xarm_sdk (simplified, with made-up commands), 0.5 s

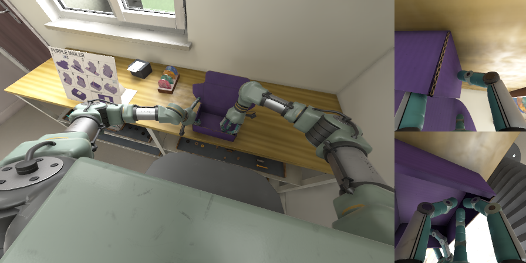R 486 -41 60, -21 17 -96, -96 15 24, 13, tips 0 -15 147, 12 8 146, -12 7 147. L 532 151 37, 57 -22 -79, -24 87 -42, 77, tips 0 3 140, 18 -17 148, -96 -57 127. Base. Head 15 59. Camera 92 18 659, 49 13 -86, 26 -97 0
right.set_servo_cartesian([485.7, -41.2, 60.2, 166.3, 7.5, -100.7])
right.set_gripper_position(76)
right.move_thumb(0.0, -14.7, 146.8)
right.move_index(11.8, 7.6, 146.4)
right.move_middle(-12.2, 7.5, 146.5)
left.set_servo_cartesian([532.2, 151.2, 36.6, -152.0, 26.7, -150.9])
left.set_gripper_position(463)
left.move_thumb(0.0, 2.9, 140.2)
left.move_index(18.4, -17.5, 148.0)
left.move_middle(-96.5, -56.5, 127.4)
base.move(0.0, 0.0, 0.0)
head.move(15.0, 59.1)

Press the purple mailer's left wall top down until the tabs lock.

right.set_gripper_position(78)
right.move_thumb(0.0, -14.8, 147.0)
right.move_index(12.5, 7.1, 146.1)
right.move_middle(-12.3, 7.3, 146.7)
left.set_servo_cartesian([532.3, 151.3, 36.8, -152.0, 26.8, -151.0])
left.set_gripper_position(543)
left.move_thumb(0.0, 30.2, 146.2)
left.move_index(17.4, -17.3, 147.7)
left.move_middle(-95.0, -56.1, 127.9)
base.move(0.1, -0.1, 0.0)
head.move(14.9, 59.1)
